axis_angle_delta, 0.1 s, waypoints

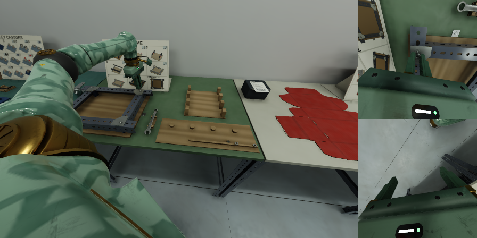R 342 -457 207, 0 -1 -100, 0 100 -1, 110. L 474 630 92, 0 0 -100, -90 -44 0, 12. Base. Head 42 46. Camera 180 55 447, 51 47 -72, 67 -74 0

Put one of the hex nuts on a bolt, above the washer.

right position: 0.0 0.0 -0.1; rotation: 0.98 0.16 -0.08 0.4
left position: 0.0 0.0 -1.1; rotation: 0.03 -0.25 -0.97 0.6; gripper: 0.9
base: 0.0 0.0 0.0
head: -0.2 0.0
